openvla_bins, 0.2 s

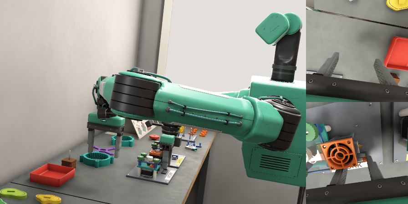R 51 238 1461, -11 98 15, 26 -12 96, 43. L -160 160 1231, -11 98 15, -96 -14 24, 80. Base. Camera 493, 10 -98 -15

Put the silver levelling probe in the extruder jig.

128 132 129 128 128 128 85 128 128 128 128 128 128 186 128 128 128
